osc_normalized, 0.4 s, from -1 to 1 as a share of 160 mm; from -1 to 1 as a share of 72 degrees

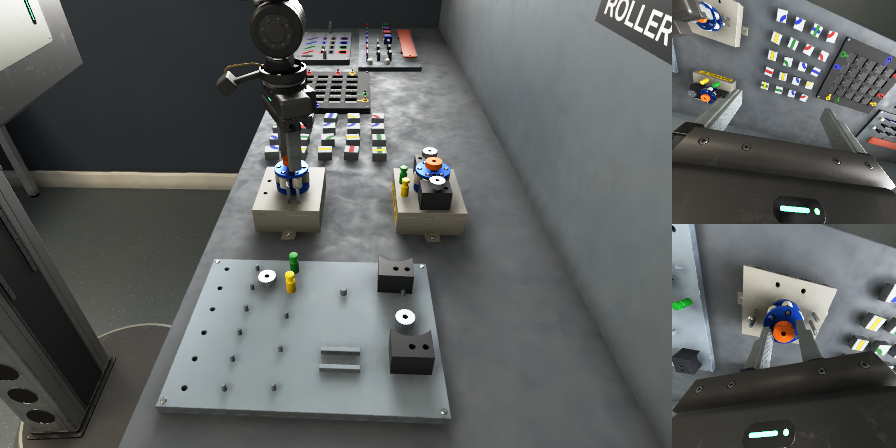R 514 -4 91, 0 0 -100, -36 93 0, 33. L 590 229 332, 0 0 -100, 0 100 0, 110. Base. Camera 573 -646 449, 2 79 -62, 100 -3 -2

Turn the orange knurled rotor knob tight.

[-0.002, 0.001, 0.007, 0.000, 0.000, 0.431, 0.39, 0.000, 0.000, 0.000, 0.000, 0.000, 0.000, -1.00, 0.000, 0.000, 0.000]
